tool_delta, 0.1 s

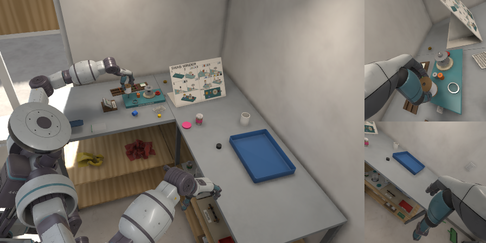R 116 1073 731, 0 100 0, 88 0 48, 119, tips 21 -14 152, 30 130 154, 6 130 155. L -346 1259 1809, 1 100 0, -52 0 -85, 40, tips 21 -27 153, 33 -88 154, 9 -88 154. Base. Camera 1387, 3 66 75, 100 -4 0

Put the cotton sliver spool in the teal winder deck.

R500500500t500500500 L500500517500500500485t501490498i499506499m500505499
